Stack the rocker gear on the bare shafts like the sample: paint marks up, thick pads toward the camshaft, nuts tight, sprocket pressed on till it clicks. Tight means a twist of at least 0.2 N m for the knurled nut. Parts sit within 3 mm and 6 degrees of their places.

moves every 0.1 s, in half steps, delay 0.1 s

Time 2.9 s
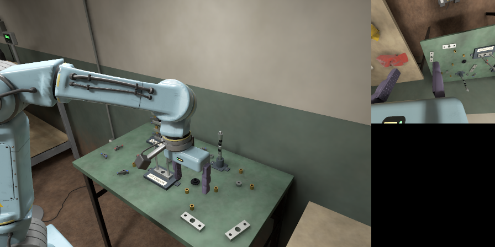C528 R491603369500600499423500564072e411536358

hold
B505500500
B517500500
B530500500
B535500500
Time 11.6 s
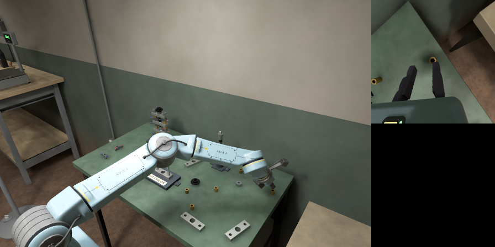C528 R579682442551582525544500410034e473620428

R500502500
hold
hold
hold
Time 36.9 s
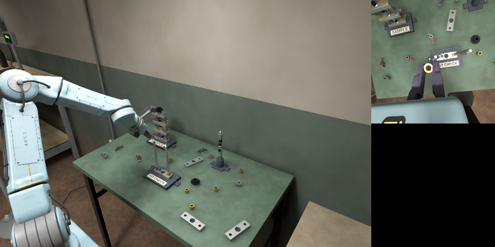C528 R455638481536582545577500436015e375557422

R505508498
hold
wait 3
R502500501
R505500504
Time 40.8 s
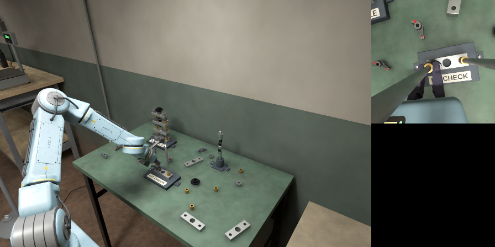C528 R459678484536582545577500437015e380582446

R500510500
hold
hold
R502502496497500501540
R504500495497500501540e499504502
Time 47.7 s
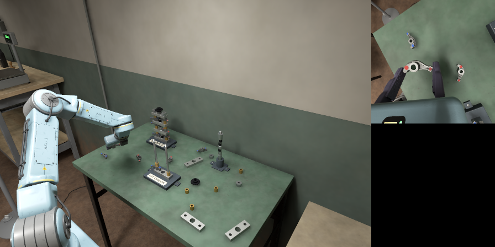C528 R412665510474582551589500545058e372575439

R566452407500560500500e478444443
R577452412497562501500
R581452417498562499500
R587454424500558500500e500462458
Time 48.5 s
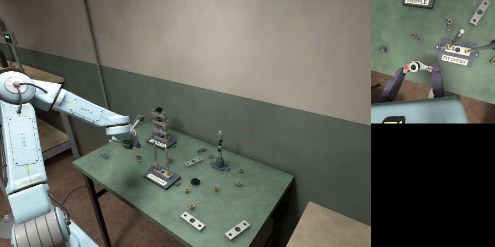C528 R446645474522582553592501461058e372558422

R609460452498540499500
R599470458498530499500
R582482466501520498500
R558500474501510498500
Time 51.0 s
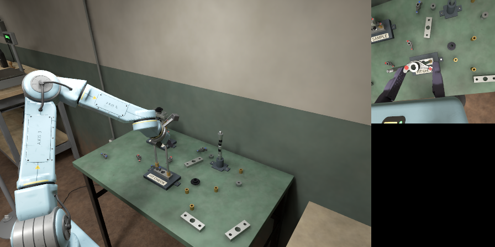C528 R477642467537582544577500436058e387562430

R500510500
R498510499
R498512499
R500512500
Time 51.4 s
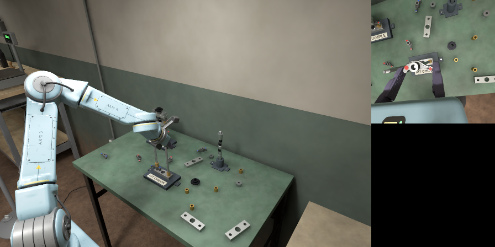C528 R477644467537582544577500436058e388563431

R500510500
R501508498
R501504498
hold
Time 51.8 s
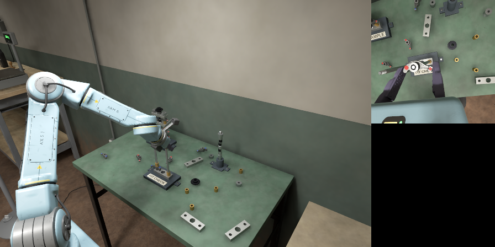C528 R477646467537582544577500436058e388563432

hold
R500514500
R500530500
R500548500
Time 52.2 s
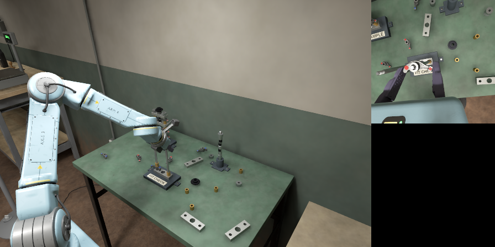C528 R477649467537582544577500436058e389565434

R500560500e507540537
R500572500
R500576500
R500570500
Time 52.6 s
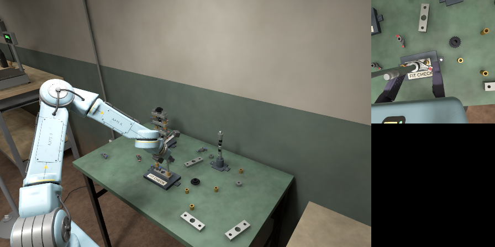C528 R477664467537582544577500436058e391575442

R500562500
R500552500
R500542500
R500532500
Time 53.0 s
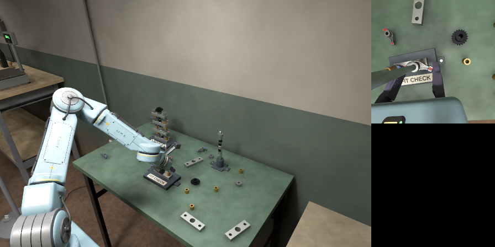C528 R477676467537582544577500436058e394584448

R500520500e499522513
R500510500
hold
hold
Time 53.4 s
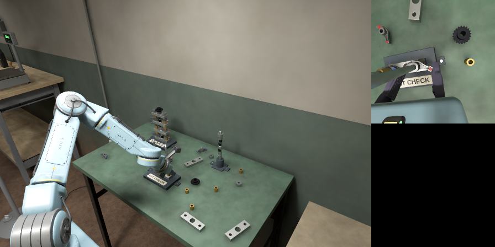C528 R477678467537582544577500436058e394586450

R502502496498500499511
R504500495
hold
R499496497
R493484492
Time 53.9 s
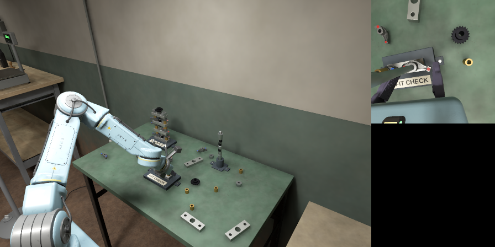C528 R478678466537582544577499436069e394586450

R490470480
R498460457500502500500
R514458433499504502500
R541474418499506502500
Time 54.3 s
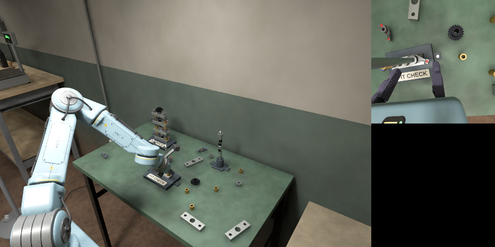C528 R477671459538582543576499435069e394578445

R563496413500508500500e573498499
R575508411500510500500e589512504
R576510410500510500500e596514498
R577510410500510500500e599516491
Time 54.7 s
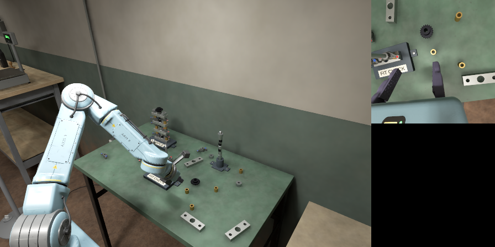C528 R490670440540582541572500431069e413579444

R577510412500512500500e599516487
R577510410500514500500e600518481
R577512410500512500500
R577512412500510500500
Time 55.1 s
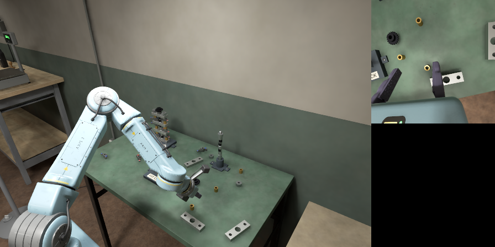C528 R507673420543582538565500424069e435583440

R575510411500512500500
R575512411500512500500e589528462
R570516416500508500500
R563522428498506499500
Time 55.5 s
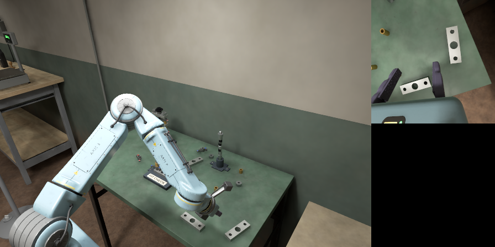C528 R523675401546582534559500419069e455588431

R549526443
R530530465501502498500
R515526483
R504518495
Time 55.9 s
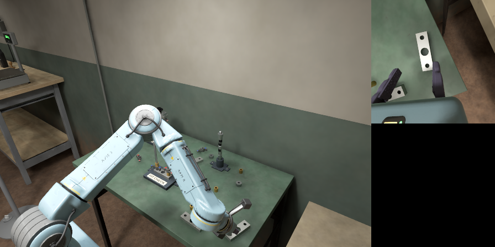C528 R532681390547582533557500418069e465594425

hold
R501502498
R500500500
hold
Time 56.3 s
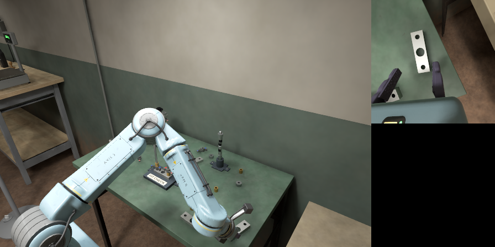C528 R532683389547582533557500418069e466595425

hold
R494510508499500502472
R491522515
R491528514
R496528503
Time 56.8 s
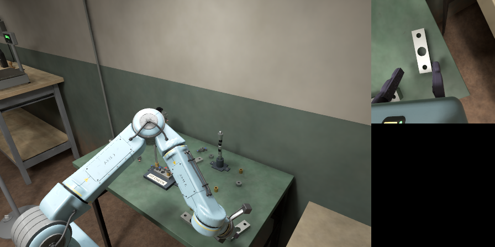C528 R531686392547582533557500418052e465597427

R500524500
R500518500
hold
hold
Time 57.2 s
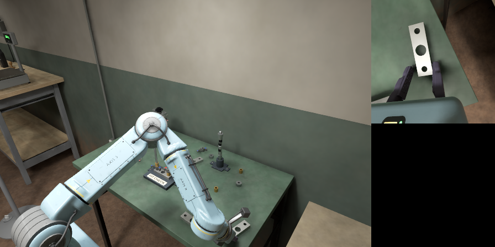C528 R531691392547582533557500418041e467600427

hold
R500500500500500500460
hold
hold
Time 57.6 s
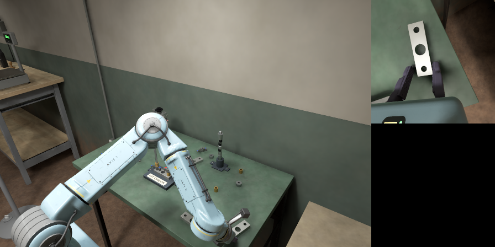C528 R531691392547582533557500418033e467600427

hold
hold
hold
R500488500
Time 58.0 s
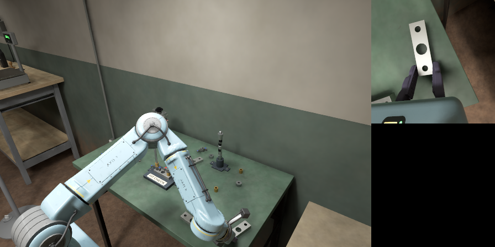C528 R531691392547582533557500418030e467600427

R497468501e484478506
R478450510500494500500e472464507
R449440520500482500500
R424438531500470500500
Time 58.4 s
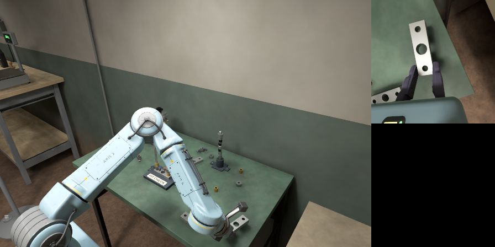C528 R526681394544582535562500422030e461592428

R409440539500458500500
R404448545500450500500e440444505
R405452548500444500500e442452506
R410454551500442500500e441454503
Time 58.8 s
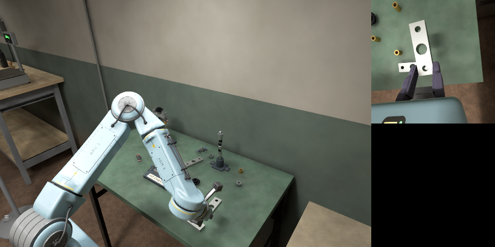C528 R505669403530582549586500448030e448579429

R418456552500442500500e441458503
R424456559500442500500e440464505
R433458563500442500500e441468503
R440458567500442500500e442470501
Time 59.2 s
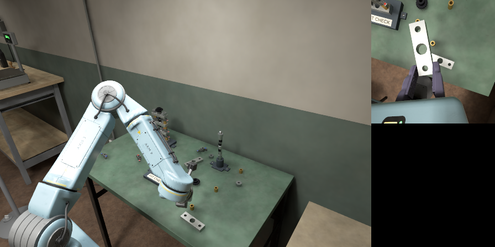C528 R489660416507582557599500489030e434571430

R445456569500442500500e445474500
R449454576500442500500e447478500
R456454579502442501500e454482498
R465454585502442501500
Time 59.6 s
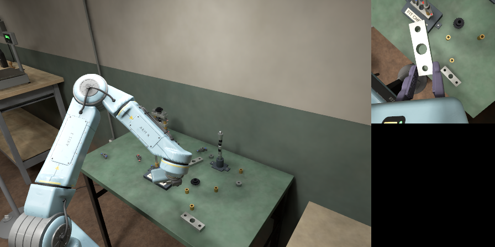C528 R478650432482582554595500532030e423566431

R472454593500442500500
R478454598500446500500
R486456601502452501500
R490464597502462501500
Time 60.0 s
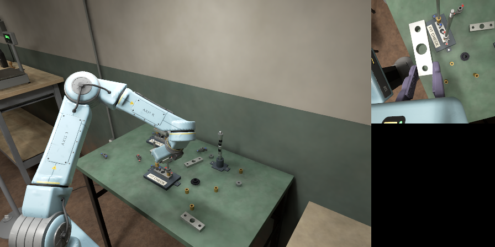C528 R473640453461582542574500568030e419564430

R495476586502474501500
R496492565502484501500e508520517
R499508539
R499514522
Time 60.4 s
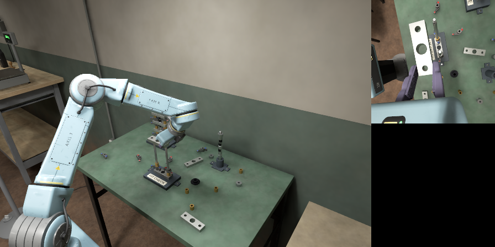C528 R473638467456582536564500577030e420568433

R501508507
R501504503
hold
hold
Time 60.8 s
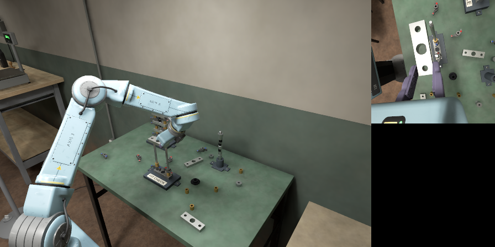C528 R473639468456582537564500577030e420569434

hold
R501500503
R501500507
R500500509
R500498509
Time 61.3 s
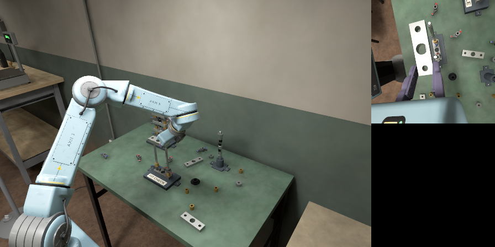C528 R473639470456582537564500577030e420569435

R499498511
R499500511
R499500511
R499500511
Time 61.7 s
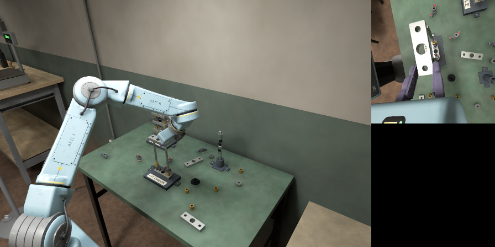C528 R473639472456582537564500577030e421570435

R501500512
R501498512
R500498509
R500500509
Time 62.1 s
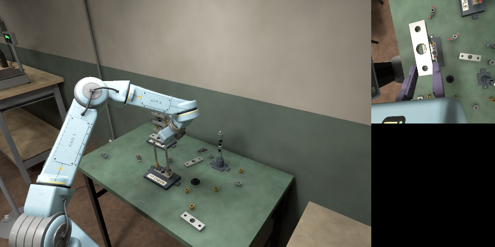C528 R473639474456582537564500577030e421570435

R500502509
R500502509
R499504506
R500508504
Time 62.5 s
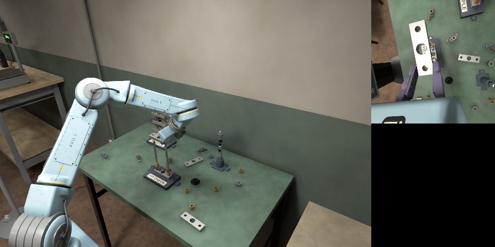C528 R473640476456582537564500577030e421571436

R500512500
R500512500
R500510500
R500510500
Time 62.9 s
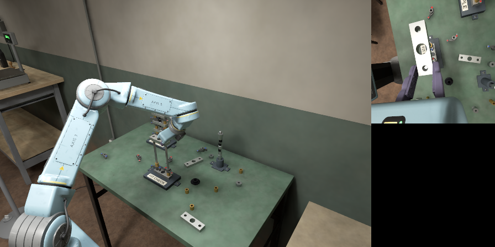C528 R473642476456582537564500577030e422572437

R500510500
R500508500
R500510500
R500510500
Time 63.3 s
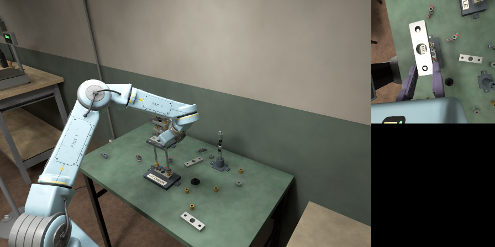C528 R473645476456582537564500577030e422573438

R500508500
hold
hold
hold
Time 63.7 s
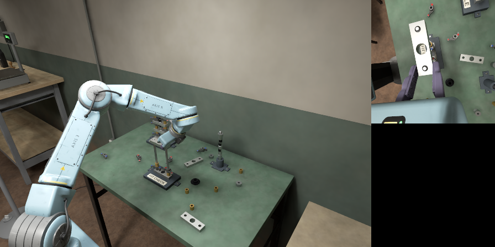C528 R473646476455582536564500577030e422574438

R502516501
R502536501
R501558503
R501568503e503544530
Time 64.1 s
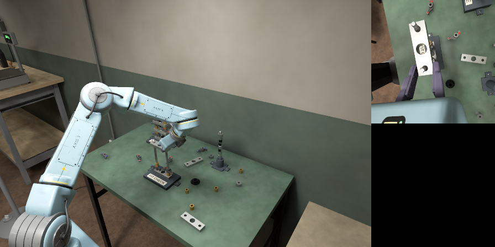C528 R473653476455582536564500577030e423578441

R502574501
R502574501
R504564502
R504552502
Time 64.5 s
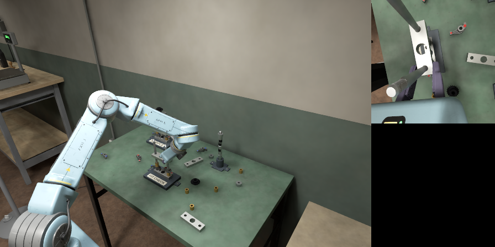C528 R473668476455582536564501577030e424587447

R502536501
R501524503
R501512503
hold
